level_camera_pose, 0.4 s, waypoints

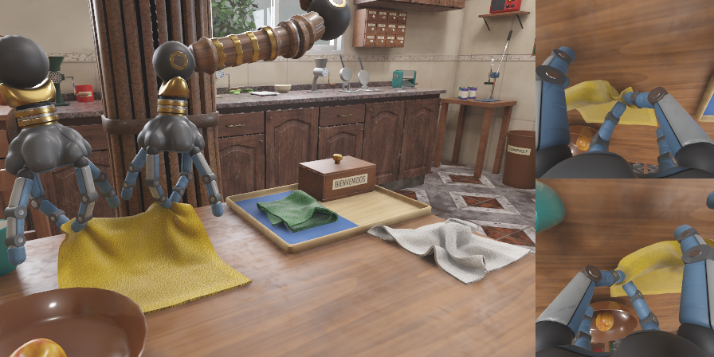R -350 280 610, 17 98 -4, 95 -17 -24, 3, tips 0 -13 176, 116 0 177, -2 9 175, -115 0 177. L -207 282 728, -7 98 -16, 39 18 90, 3, tips 0 13 176, 115 0 177, 0 -10 174, -116 0 177. Base. Camera 389, 0 30 95, 100 0 0
R412570402517598496595483476003t500500500i500500500m500500500r500500500 L448571432493598484539518590003t500500500i500500500m500500500r500500500 B500500500

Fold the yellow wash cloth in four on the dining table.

R409576408518598496595482475000t500506496m502491495 L444576438493598484539518590000t500495496m500509495
